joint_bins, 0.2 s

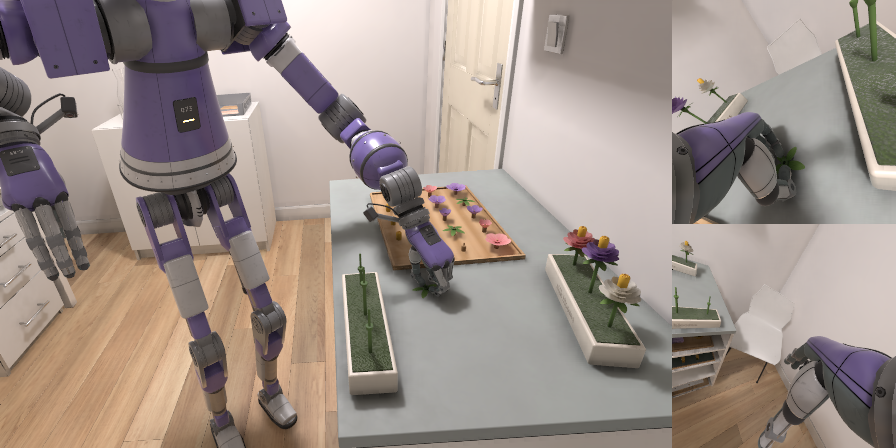R joints 1 96 -2 136 49 -53 63, 379 -302 273, 0 0 -100, 100 0 0, 96, tips 15 -12 123, 21 106 124, 4 106 125, -13 107 122. L joints 38 32 -36 71 28 -42 20, 533 253 1, 0 0 -100, -100 8 0, 6, tips 17 -32 107, 18 -62 108, 6 -43 74, -10 -40 66. Torso joints 508. Base. Camera 994 -301 542, -72 52 -47, 61 79 -6

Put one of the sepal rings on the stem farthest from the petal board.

128 128 128 128 128 128 128 255 128 128 128 128 128 128 128 128 128 128 128 128 128 128 128 128 128 128 128 6 128 128 128 128 131 128 128 128 128 128 128 128 128 128 128 128
